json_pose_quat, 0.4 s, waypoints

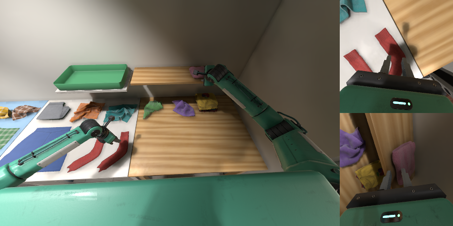R 771 -258 350, 79 0 -61, 61 0 79, 29. L 462 318 123, 18 -17 -97, -65 -76 1, 31. Base. Head -3 52. Camera 131 -3 792, 62 -3 -79, -5 -100 0
{"right": {"position": [0.771, -0.258, 0.350], "rotation": [0.309, 0.636, 0.635, 0.312], "gripper": 0.029}, "left": {"position": [0.462, 0.318, 0.123], "rotation": [0.050, 0.931, -0.343, 0.116], "gripper": 0.031}, "base": [0.000, 0.000, 0.000], "head": [-0.051, 0.900]}

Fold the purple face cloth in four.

{"right": {"position": [0.719, -0.259, 0.372], "rotation": [0.285, 0.647, 0.645, 0.290]}}
